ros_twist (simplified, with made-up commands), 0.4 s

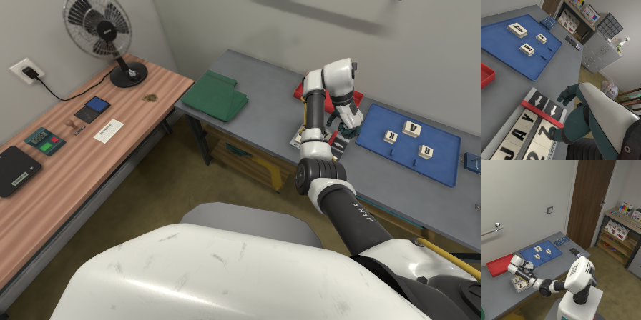R 529 -278 130, 3 5 -100, -42 -90 -6, 56, tips 15 12 124, 24 82 126, 6 83 125, -10 40 66, -22 39 59. Base. Head 10 62. Camera 69 9 683, 44 8 -90, 17 -98 -1

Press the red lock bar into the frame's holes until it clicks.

finished: true
